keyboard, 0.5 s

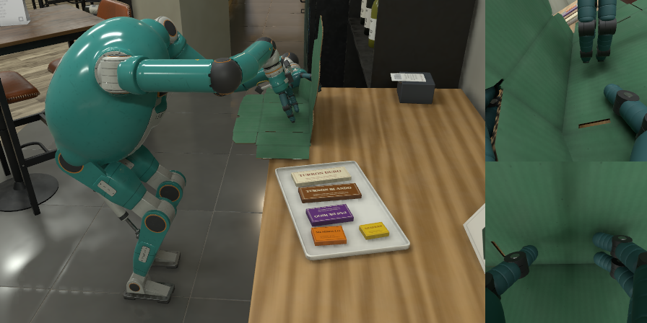R 142 680 1480, 38 92 -10, 13 5 99, 58, tips 0 -39 145, 12 35 147, -12 37 147. L 186 667 1599, 11 20 -97, -85 53 1, 93, tips 0 49 146, 12 -63 146, -12 -59 146. Base. Camera 1487, -2 50 86, 100 3 0

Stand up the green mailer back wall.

R> a23 r22 w4 k2 q5 j2 z22 thumb 0 -3 0 index 0 7 -2 middle 0 4 0 L> z21 thumb 0 9 -3 index 0 5 0
